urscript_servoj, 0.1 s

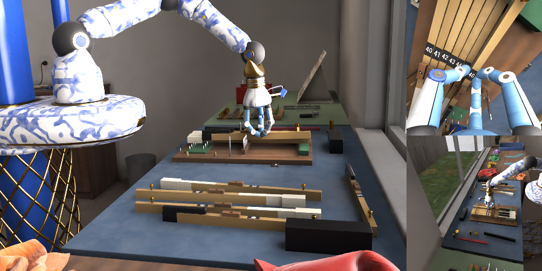R joints -53 63 -43 89 56 47 78, 551 225 833, 7 4 -100, -2 -100 -4, 9, tips 0 -16 146, 6 8 143, -6 8 142. Torso joints 585. Base. Camera 684 -1070 1137, -23 94 -23, 97 23 -5
servoj([-0.9189, 1.1017, -0.7536, 1.5467, 0.9856, 0.8150, 1.3680])
rq_move(239)
set_thumb([0.000, -0.016, 0.146])
set_index([0.006, 0.008, 0.143])
set_middle([-0.006, 0.008, 0.142])
set_torso([0.585])
set_base([0.000, 0.000, 0.0000])

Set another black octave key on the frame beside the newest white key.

servoj([-0.9200, 1.0987, -0.7553, 1.5483, 0.9839, 0.8162, 1.3688])
rq_move(237)
set_thumb([0.000, -0.017, 0.145])
set_index([0.007, 0.009, 0.142])
set_middle([-0.007, 0.009, 0.142])
set_base([0.000, 0.000, -0.0002])
